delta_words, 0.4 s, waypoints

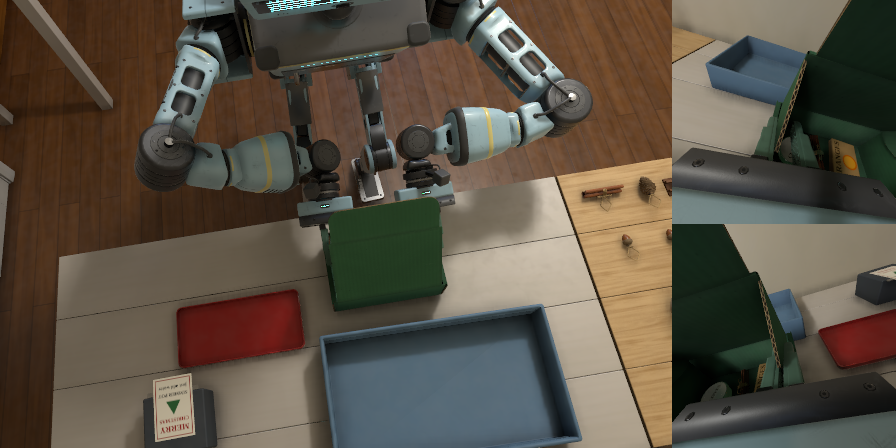R -45 991 310, 12 28 -95, -99 3 -12, 3. L 159 992 340, 17 44 -88, -98 -3 -20, 20. Base. Camera 1104, -4 93 36, 100 4 0

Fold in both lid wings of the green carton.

R down 2 tipaway 0 open 2 L left 1 up 2 away 16 tipaway 4 cw 3 close 1 B500500500
